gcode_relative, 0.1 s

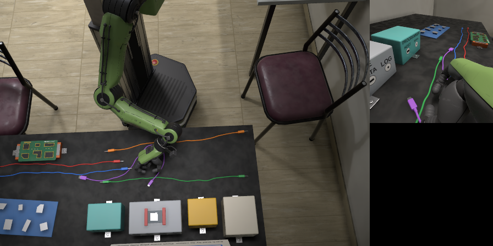R 316 -576 27, 20 -44 -87, -88 -48 4, 12, tips 18 28 107, 17 67 108, 7 43 74, -10 40 66. Base. Camera 619 -836 1471, -17 33 -93, 92 40 -2

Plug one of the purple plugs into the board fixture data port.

G91 G1 X1.9 Y0.0 Z0.0 A0.1 B-0.2 C-3.2 S12.4
